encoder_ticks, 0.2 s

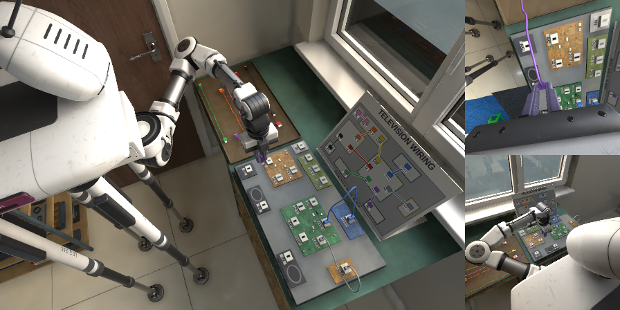R joints -53 105 74 131 -113 -85 10, 567 -122 204, 0 -13 -99, 100 -1 0, 14. Torso joints 596. Base. Camera 377 -591 1006, 11 54 -83, 93 -36 -11
1444,3239,2884,3537,760,1083,2165,14,596,0,0,2048

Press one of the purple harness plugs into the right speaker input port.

1597,3298,2887,3455,736,1004,2085,0,594,0,0,2048
